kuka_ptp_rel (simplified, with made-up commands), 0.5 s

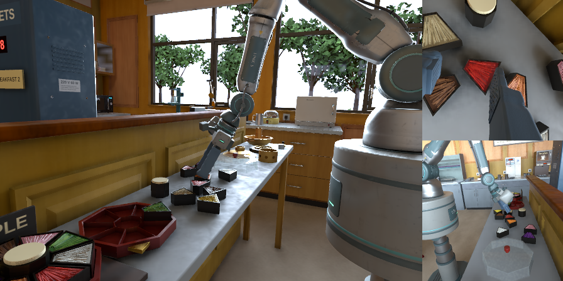R joints 9 41 126 150 18 0, 566 -51 85, 48 7 -87, 34 -94 11, 68. Torso joints 255. Base. Camera 264 743 309, 32 -93 -15, -94 -33 3

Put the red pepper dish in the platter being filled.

PTP_REL {A1 2.66, A2 2.12, A3 0.37, A4 -0.10, A5 4.43, A6 8.54}
